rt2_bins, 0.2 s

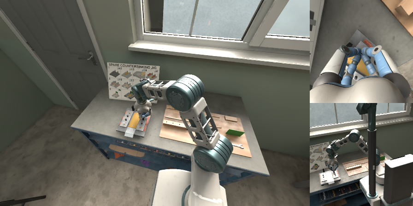R 473 371 66, 11 2 -99, -99 11 -11, 6, tips 0 -12 158, 13 0 158, 0 13 158, -13 0 158. Base. Camera 17 182 727, 65 16 -74, 24 -97 0

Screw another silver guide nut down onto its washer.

0 128 128 128 118 128 211 248 128 128 128 128 128 128 128 128 128 128 128 128 128 128 128
